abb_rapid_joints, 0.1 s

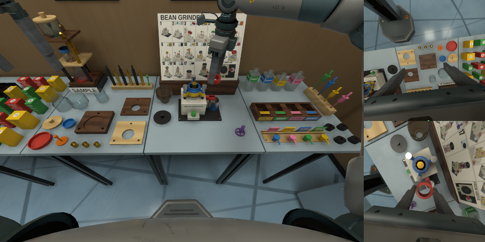R joints 110 30 -100 93 -73 89 3, 630 -146 210, 0 0 -100, 85 -52 0, 57. L joints 130 64 -99 107 -64 111 -134, 478 407 351, 0 0 -100, 0 100 0, 128. Torso joints 676. Base. Camera 131 0 544, 61 -1 -79, -1 -100 0
T_ROB_R: MoveAbsJ [109.8,30.4,-100.2,93.2,-73.1,88.8,2.6], vmax, fine, tool0;
T_ROB_R: g_MoveTo 57.0;
T_ROB_L: MoveAbsJ [130.4,63.9,-98.7,106.9,-64.4,110.9,-133.6], vmax, fine, tool0;
T_ROB_L: g_MoveTo 128.0;
Set_torso [676.3];
Set_base [0.0,0.0,0.0];

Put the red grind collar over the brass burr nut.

T_ROB_R: MoveAbsJ [109.9,22.3,-98.6,86.5,-72.0,89.8,3.3], vmax, fine, tool0;
T_ROB_R: g_MoveTo 53.2;
Set_base [-0.1,0.1,0.0];
